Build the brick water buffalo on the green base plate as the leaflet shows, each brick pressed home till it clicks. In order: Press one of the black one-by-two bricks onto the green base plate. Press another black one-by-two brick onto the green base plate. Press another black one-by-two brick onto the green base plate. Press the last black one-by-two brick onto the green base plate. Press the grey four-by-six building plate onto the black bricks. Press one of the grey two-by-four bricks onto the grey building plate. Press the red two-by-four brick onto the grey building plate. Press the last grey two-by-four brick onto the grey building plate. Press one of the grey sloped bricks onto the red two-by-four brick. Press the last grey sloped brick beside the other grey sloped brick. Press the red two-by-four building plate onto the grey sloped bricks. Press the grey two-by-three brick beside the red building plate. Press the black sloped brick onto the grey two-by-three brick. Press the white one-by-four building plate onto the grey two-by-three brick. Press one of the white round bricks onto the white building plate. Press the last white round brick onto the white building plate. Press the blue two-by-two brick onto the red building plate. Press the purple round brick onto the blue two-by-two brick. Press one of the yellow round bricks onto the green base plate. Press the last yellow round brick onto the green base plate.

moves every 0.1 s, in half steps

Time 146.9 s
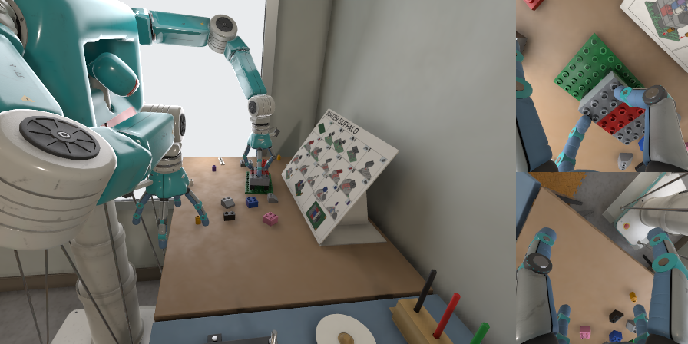C525 R459590379500600500495500600126t500427623i572500623m500572623r428500623e454529308 L506603488502600501600498502044t500528622i598500606m500471623r400500605e468497523

Lt500494498m500510497
Lt500501500m500499500
Lt500502500m500498500
Lt500502500
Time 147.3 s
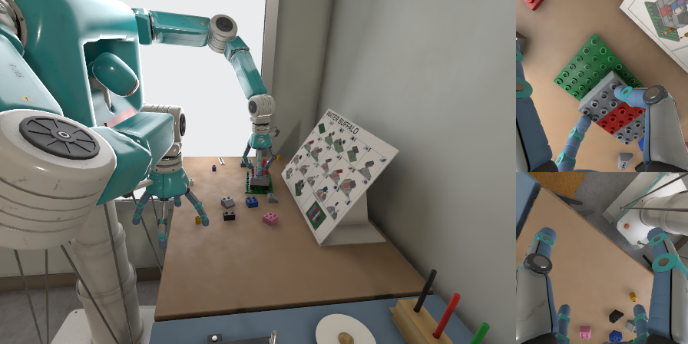C525 R459590379500600500495500600126t500427623i572500623m500572623r428500623e454529308 L506603488502600501600498502045t500528622i598500606m500471623r400500605e468497523

Lm500498500
L498494499
L498474499t500501500
L494454494500498500500i499500501m500499500r501500501e497460501
